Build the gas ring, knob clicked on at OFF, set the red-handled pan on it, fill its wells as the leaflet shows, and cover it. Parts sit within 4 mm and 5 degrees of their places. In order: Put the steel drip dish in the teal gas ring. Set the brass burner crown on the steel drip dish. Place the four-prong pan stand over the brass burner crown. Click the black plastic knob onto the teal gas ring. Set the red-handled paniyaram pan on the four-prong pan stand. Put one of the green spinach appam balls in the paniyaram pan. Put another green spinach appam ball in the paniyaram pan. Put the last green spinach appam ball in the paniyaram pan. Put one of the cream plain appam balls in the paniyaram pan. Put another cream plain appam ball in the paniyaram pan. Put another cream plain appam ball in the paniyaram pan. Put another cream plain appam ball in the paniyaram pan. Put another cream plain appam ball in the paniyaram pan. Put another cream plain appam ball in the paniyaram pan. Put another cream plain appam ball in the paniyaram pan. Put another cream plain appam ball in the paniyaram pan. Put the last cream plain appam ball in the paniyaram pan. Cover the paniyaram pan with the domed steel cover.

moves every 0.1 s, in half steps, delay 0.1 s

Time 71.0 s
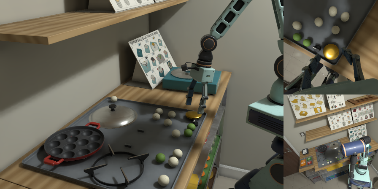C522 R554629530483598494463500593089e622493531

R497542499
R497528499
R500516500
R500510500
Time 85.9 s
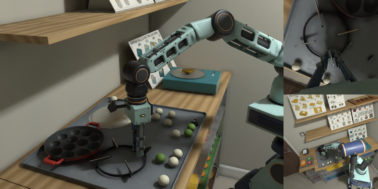C522 R492635456499600499463500593022e565537500

R500500500500500500478
hold
hold
hold
hold
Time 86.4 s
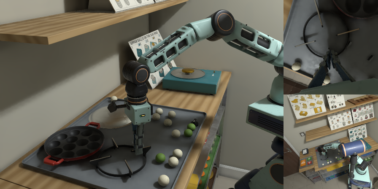C522 R492635456499600499463500593004e565537500

hold
hold
hold
R500492500
R500478500
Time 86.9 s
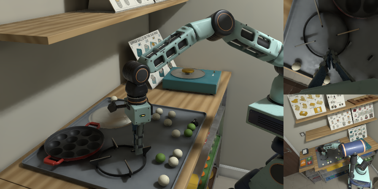C522 R492635456499600500463500593003e565537500

R499468498
R500468500
R500478500
R500490500
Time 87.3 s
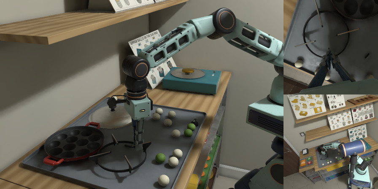C522 R492629456499600500463500593003e566534500

hold
hold
R507478515
R516458533
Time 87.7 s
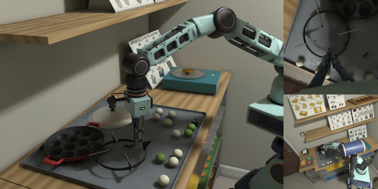C522 R493628457500600500463500593003e567533501

R529450558498506501500
R540460579500514500500e540438560
R546466594500518500500
R548472597500522500500
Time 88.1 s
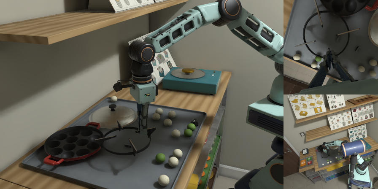C522 R499619471499600500469500595003e576519513

R549478594499524498500
R548482597502524499500
R548484597502526499500
R550484599502528499500
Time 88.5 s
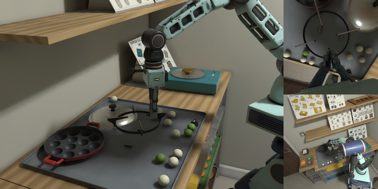C522 R509614492499600500486500599003e588508522

R547486598500530500500
R546488596500530500500
R547488595500532500500
R547488595500534500500
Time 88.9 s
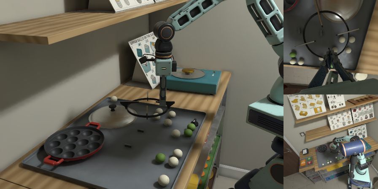C522 R520612513499600500509501600003e600501527

R547486598502534499500
R547486598502534499500
R547488598500536500500
R547490598500536500500
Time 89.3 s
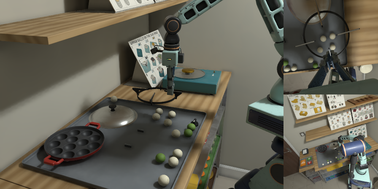C522 R529609535499600500534501594003e609497530

R545490599500536500500
R546490596502534499500
R546490596503534501500
R546490596503532501500
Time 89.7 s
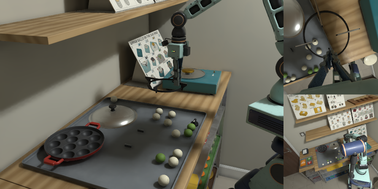C522 R539607557499600500558501581003e615496533

R547492598501532502500
R544492597500530500500
R545494599502528499500
R547494598503526501500
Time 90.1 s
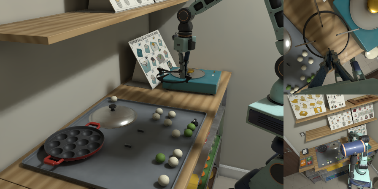C522 R549606578499600500576501565003e617497538

R546496596503526501500
R547496595501524502500
R546500596500522500500
R547504598502522499500
